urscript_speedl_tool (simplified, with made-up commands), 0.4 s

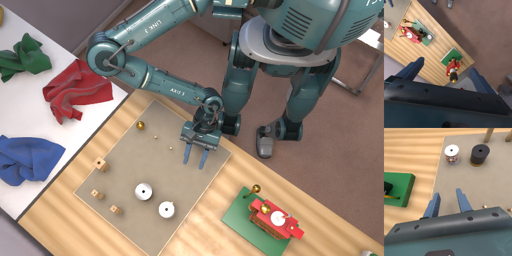R 2 923 220, -22 72 -65, -95 0 32, 39. L 450 452 26, 0 100 0, 99 0 -10, 110. Base. Camera 1767, 0 94 34, 100 0 0

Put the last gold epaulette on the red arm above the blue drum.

right: speedl(in_tool([-0.032, 0.008, 0.038, 0.04, 0.03, -0.06]), a=5)
right: rq_move(165)
left: speedl(in_tool([0.000, 0.000, 0.000, 0.00, 0.00, 0.00]), a=5)
left: rq_move(0)
set_base([0.000, 0.000, 0.000])
